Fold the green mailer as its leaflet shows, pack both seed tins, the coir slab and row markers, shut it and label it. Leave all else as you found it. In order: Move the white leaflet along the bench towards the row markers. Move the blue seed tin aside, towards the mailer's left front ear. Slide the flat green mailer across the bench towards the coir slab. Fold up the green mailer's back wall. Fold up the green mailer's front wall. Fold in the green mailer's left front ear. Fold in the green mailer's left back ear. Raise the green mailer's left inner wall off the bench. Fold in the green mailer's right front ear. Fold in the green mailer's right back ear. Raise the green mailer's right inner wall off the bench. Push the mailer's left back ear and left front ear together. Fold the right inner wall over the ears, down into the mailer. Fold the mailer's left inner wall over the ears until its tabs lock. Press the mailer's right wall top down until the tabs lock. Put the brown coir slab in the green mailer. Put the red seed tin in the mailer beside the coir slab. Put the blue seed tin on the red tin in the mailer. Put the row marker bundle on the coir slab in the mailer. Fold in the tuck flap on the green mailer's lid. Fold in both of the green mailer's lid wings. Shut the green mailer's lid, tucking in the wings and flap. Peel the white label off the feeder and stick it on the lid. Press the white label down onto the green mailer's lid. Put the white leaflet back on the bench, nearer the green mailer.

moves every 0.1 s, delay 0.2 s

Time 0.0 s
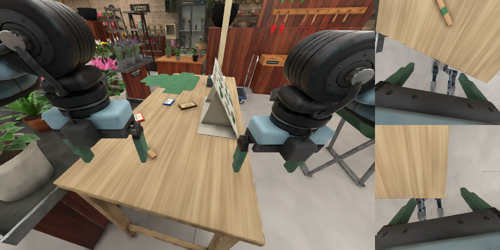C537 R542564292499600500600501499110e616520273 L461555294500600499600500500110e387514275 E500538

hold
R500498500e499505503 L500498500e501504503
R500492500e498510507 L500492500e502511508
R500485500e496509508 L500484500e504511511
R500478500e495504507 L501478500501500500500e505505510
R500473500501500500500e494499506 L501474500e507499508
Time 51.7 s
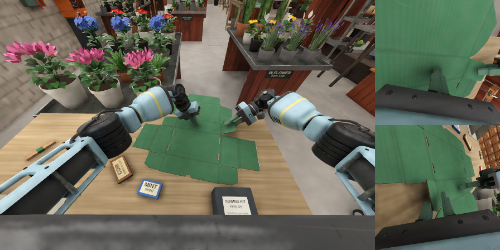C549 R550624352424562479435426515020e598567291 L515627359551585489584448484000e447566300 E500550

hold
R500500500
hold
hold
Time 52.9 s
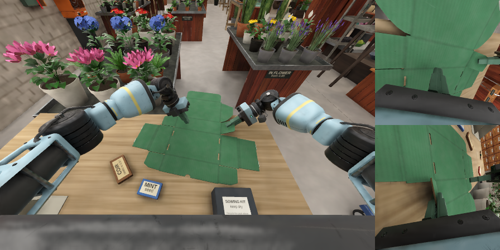C549 R550623351424563488436423503002e607567285 L498617355547588490586452483000e424564300 E500550

R501497493531493506500 L441492494502500514500
R501498493531491506500 L442490495502501514500
R501498494531489505500 L445481498502501515500
R501499494531489504500 L451472501502500517500
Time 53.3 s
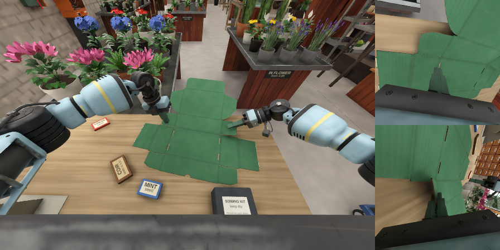C549 R551620349418557509444425465002e620569273 L473613353529595494594470482000e407558297 E500550

R500500493531488502500 L463470503502500515500
R500500493531488501500 L475473504502500512500
R500501493530487499500 L487484503501500507500
R500501493530487497500 L496494501
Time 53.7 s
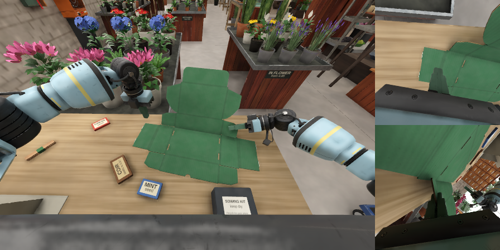C549 R551619346412544519457447426002e624575265 L452602353507600498598493480000e398549295 E500550

R499502492530488495500
R499502492530487494500
R499503493529487493500
R498503493528487491500
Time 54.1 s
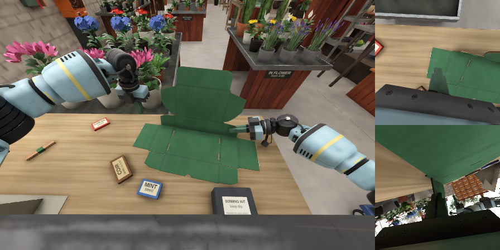C549 R550618343410538521472487405002e624580260 L448598354501600499598499480000e398546295 E500550

R498504493528488490500e504499496
R498505493528488489500
R498505494526490488500
R498506494523492489500
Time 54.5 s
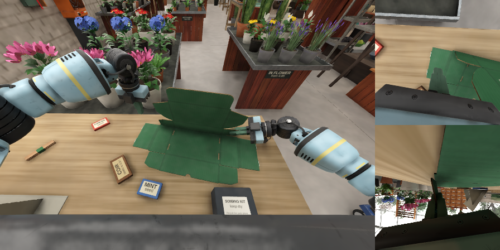C549 R550618339410539521492531405002e625581258 L449598354501600498598499480000e398546295 E500550

R499506495520494489500
R499506496516495491500
R501503501499500499500
R502501506479506508500
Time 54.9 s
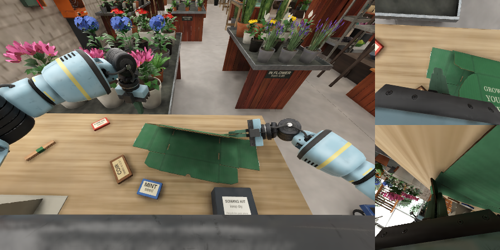C549 R549619337414545524511563423002e627581254 L449598354501600498598499480000e398546295 E500550

R503500509469510512500 L500501501
R503500509467512512500
R502501508467514510500
R502502508467515508500
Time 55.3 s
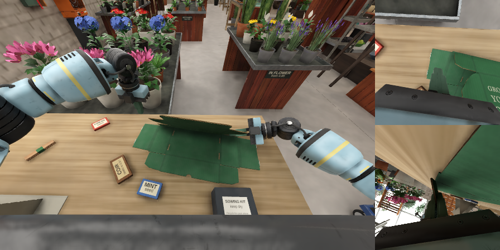C549 R549618338411541521500546411002e626581256 L449598354501600498598499480000e398546295 E500550

R502502508466515507500e499492509
R502503508466514505500
R501503508467513504500
R501504507470512503500
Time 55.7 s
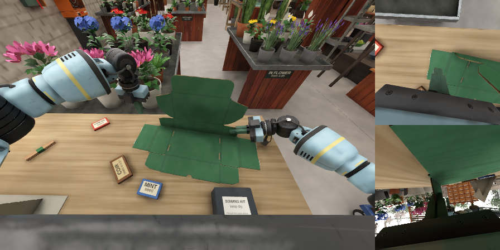C549 R550618342410538521476496403002e625580260 L449598354501600498598499480000e398546295 E500550

R500503504481508501500
R500503501
hold
R500502500499500499500
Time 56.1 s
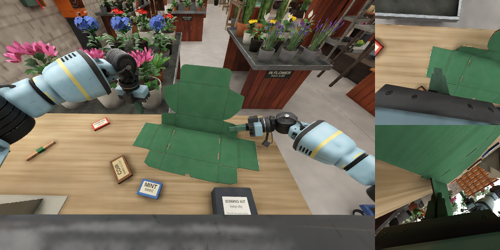C549 R551619345411541520462458418002e624577264 L449598354501600498598499480000e398546295 E500550

hold
hold
R500502500500500499528 L518501493
R502501499500500499530 L538502485
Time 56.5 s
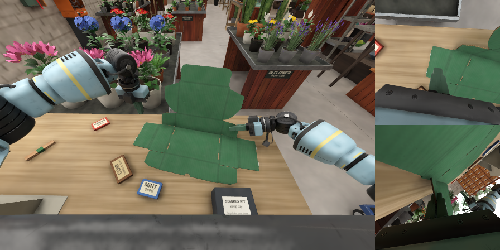C549 R551619345411541520462457418002e624577264 L449598354501600498598499480000e398546295 E500550

R515497496 L549504477500498500500
R528491493501498500521 L550505470500494500500
R531488489505494497500 L541510459500486500500e508504503
R525489487510489492505 L527515450500477500500
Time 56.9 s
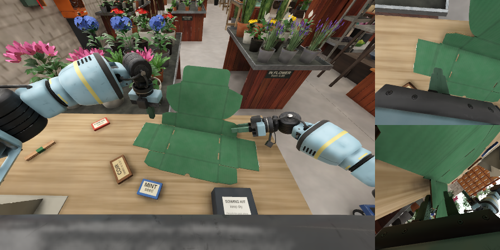C549 R555618344411542520462457418037e625576262 L465599346501600498598499483000e403547297 E500550

R511491486517484487500 L512517443500470500500
R500495486522480484505 L502519441499466500500
R496496486523478483500 L500519442499465499500
R497497487523478482506 L503520444499464499500
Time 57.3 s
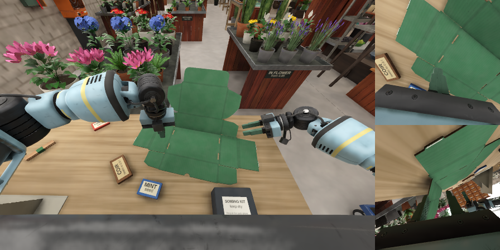C549 R563614338415551512474480405047e630571259 L475606323500600499598500520000e403550297 E500550

R497497488523478482500 L510519452499464500500
R496497488523478482506 L518517461499463500500
R493497490522477482500e502488504 L526516469499463500500
R487499493520475482508e496491511 L531516475499464500500
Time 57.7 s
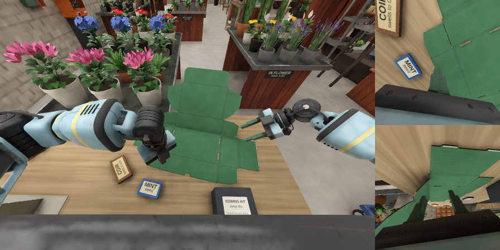C549 R562612332429570507508518402059e632566259 L478614301501600499573500568000e400558294 E500550

R476504497515473482500e485498525 L531515479500467500500
R465508501510471482509 L527512483500472500500e528515504
R454513506505470481500 L515508490499483500500
R447515510501471481509 L504502497500494500500
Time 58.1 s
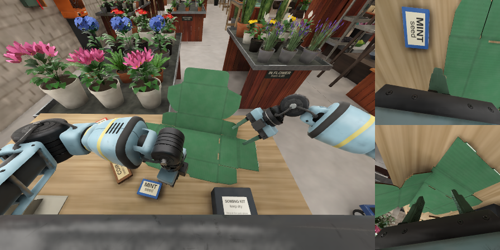C549 R553613330449586503552534422074e629563264 L491621289501600499530501595000e411567297 E500550

R444517511498471480500
R446515511498471481505
R454512509499475484500
R465509507500481488500
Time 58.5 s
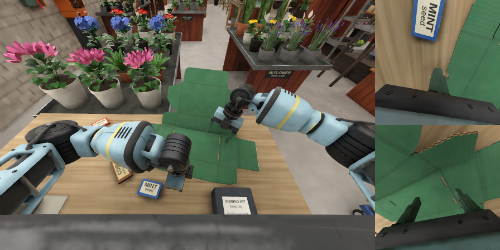C549 R531620334478597487588514455090e605565288 L493622288500600499520501598000e416570297 E500550

R481505504500489493500
R494502501
hold
hold
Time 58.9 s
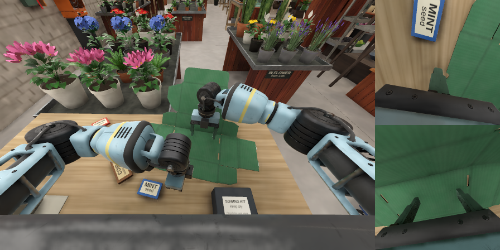C549 R518623337497598482598499478090e580563299 L493622288501600499520501598000e416570297 E500550

R500499501 L500499500
R499493501e500493499 L500494501e500498498
R500484501501500500500e499484498 L500486502501500500500e500494494
R500480501e498479496 L500482501e500489492
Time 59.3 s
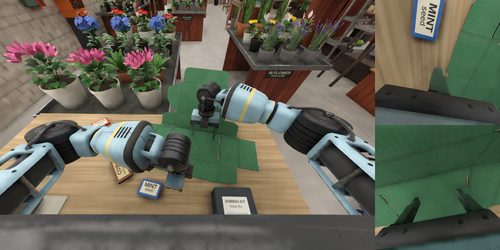C549 R518623337497598483598499478090e580563299 L493622288501600499520501598000e416570297 E500550

R500488499e497484495 L500487499e500491492
R500499498499500500500e497495497 L500497498499500500500e500499493
R500504499 L500502499e500504497
hold
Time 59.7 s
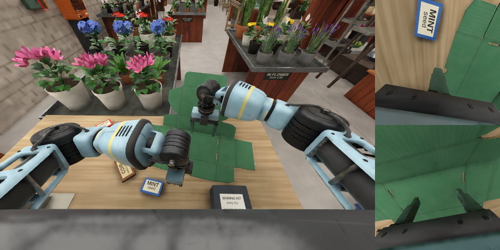C549 R518623341497599484598499478090e579562301 L493623292501600499520500598000e416573298 E500550

hold
R500498500
B500500499
B500502491
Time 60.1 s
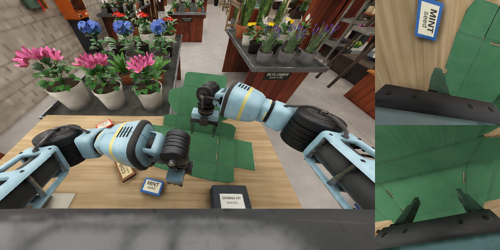C549 R518624341497599483598499478090e579563301 L493623291501600499520501598000e416574297 E500550

B499506474
B499509456
B499511446
B499512444
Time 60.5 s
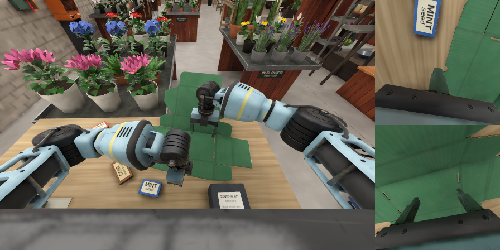C549 R518624340497599483598499478090e577563302 L493623291501600499520501598000e415574295 E500550

B499511451
B499507466
B499503485
hold
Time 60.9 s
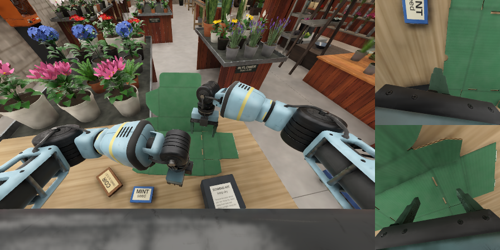C549 R518624341497599483598499478090e578563302 L493623291501600499520501598000e415574296 E500550

hold
hold
hold
hold
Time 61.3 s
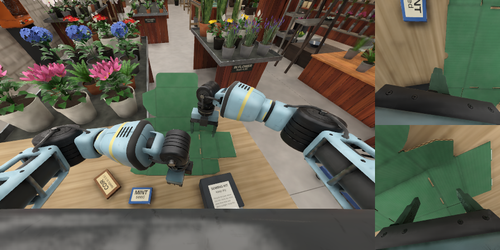C549 R518624340497599483598499478090e579563301 L493623291501600499520501598000e416574297 E500550

R486503501500496500500 L487506499500494500500
R470507503500493501500 L473512498500487500500
R458509504500490501500 L469514498500486500500
R455509505500489500500 L474512499500488500500
R462508504500490500500 L486507499
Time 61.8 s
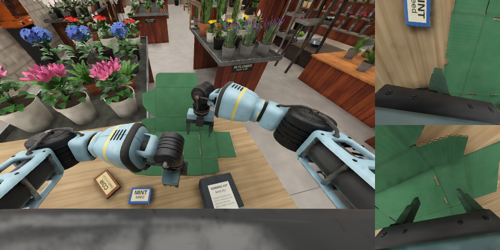C549 R511626341497598483599500483090e572563302 L487626291501600499510501599000e409576294 E500550

R472506503500493501500 L496502500500498500500
R486504502
R496501501501499500500
hold
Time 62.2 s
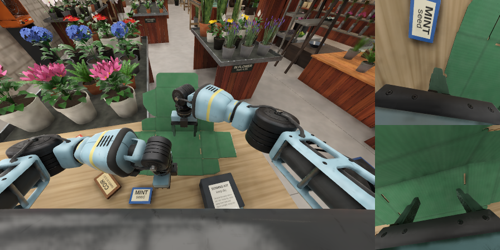C549 R495629343499598482600501498090e552564301 L481629291501600499499501600000e403577291 E500550

hold
R500511501 L500509501500500501500
R500520501499499500500 L500517502
R499520500 L500517501
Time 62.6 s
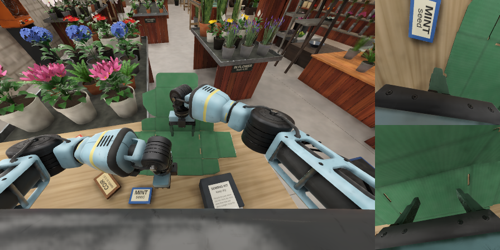C549 R494629343499598483600501499090e550563301 L480629291501600499499501600000e403577291 E500550

R500514501 L499511501
R500508500 L500505500
R500508500
L500501501
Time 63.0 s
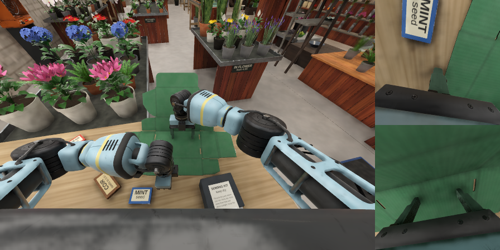C549 R494636344500598482600500500090e547566300 L480635292500600499499501600000e403580290 E500550

hold
L500501502
L500501505
L500500508501500500500
L499500511
L499499510
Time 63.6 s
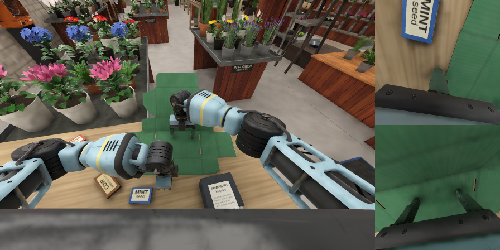C549 R494636344500598482600500500090e547566300 L480636292500600499499501600000e403580290 E500550

L500496507
L500492504
L500487506
L500483509
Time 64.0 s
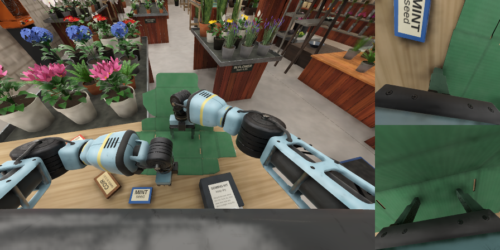C549 R494636344500598482600500500090e547566300 L480635295500600499499501600000e403579290 E500550

L501478512501500500500
L501476516
L501477520
L501482519
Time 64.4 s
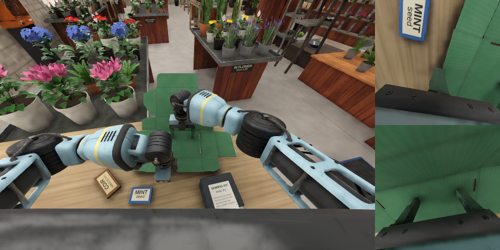C549 R494636345500599483600500499090e547566300 L480629297499600499499501600000e403576292 E500550

L501496503
L501511486
L500523481
L499529484
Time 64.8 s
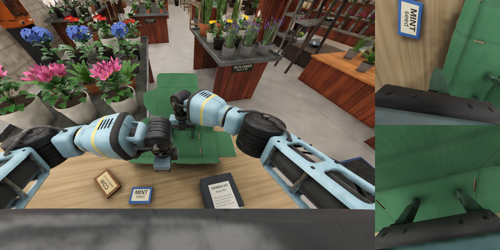C549 R494636345500599483600500500090e547566300 L480622301499600499500501600000e404572294 E500550

L500524494
L500513504501500500500
L500495511508500500500
L500481515517500500500
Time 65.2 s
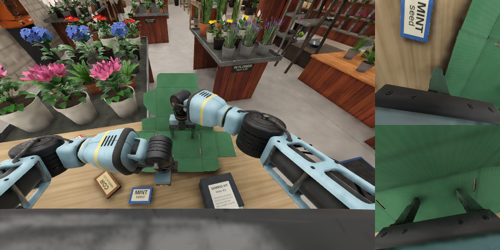C549 R494636345500599483600500500090e547566300 L480633294499600500499500600000e403578291 E500550

L500476520525500500500
L500477527529500500500
L500481532521500500500e502486507
L500487535510500500500
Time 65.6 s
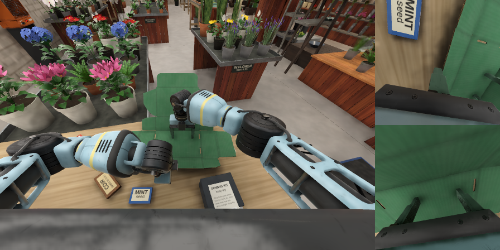C549 R494636345500599483600500500090e547566300 L480627300499597523500477597000e403575292 E500550

L500498538508500500500
L500506539512500500500
L499511533513500500500
L499511522509500500500
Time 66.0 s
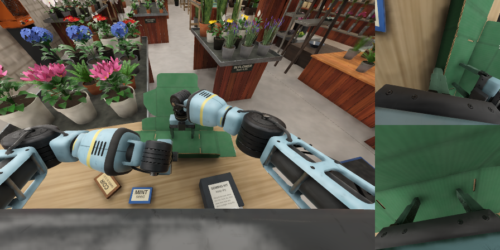C549 R494636345500599483600500500090e547566300 L481621313500590544500456590000e404571294 E500550

L499503501500500500500
L499494482490500501500
L496492472484505502500
L493494471481511503500
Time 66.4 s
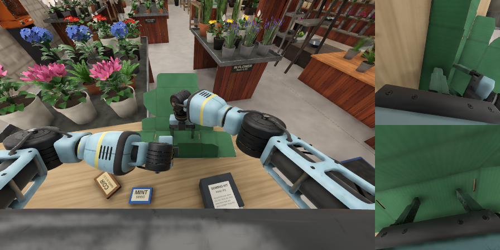C549 R494636345500599483600500500090e547566300 L481624321500584554500446584000e404572294 E500550

L488498475480518505500
L484501479480524507500
L482502480480527507500
L484501482481525506500
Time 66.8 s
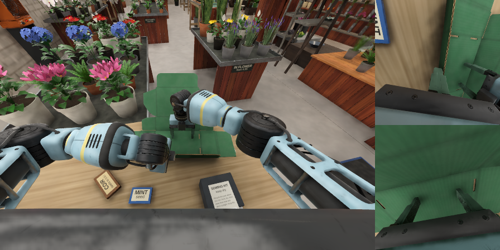C549 R494636345500599483600500500090e547566300 L478621309502595530517470594000e399568293 E500550

L490501489488515503500
L497500497496505501500
hold
hold
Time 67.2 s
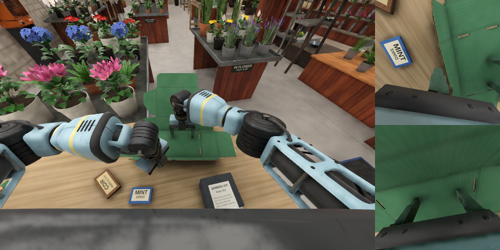C549 R494636345500599483600500500090e547566300 L472622302500600506549495587000e394564292 E500550

hold
hold
L499501501
hold
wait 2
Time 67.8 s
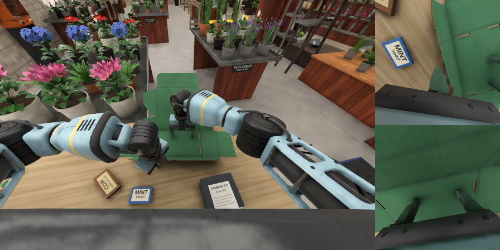C549 R494636345500599483600500500090e547566300 L471622302500600505550496587000e395564292 E500550

L486504501500514499500
L473508502501529497500
L467509501501534496500
L467510500501534496500
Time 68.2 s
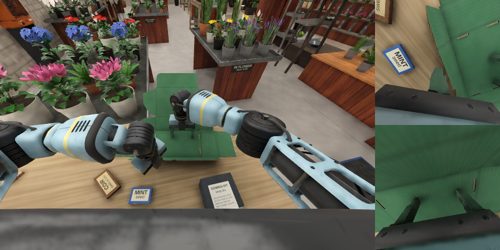C549 R494636344500599483600500500090e546566300 L467623302502600505562495578000e391563290 E500550

L466510501501535495500
L467509501501535495500
L468508502501533496500e477488474
L472507505501529497500
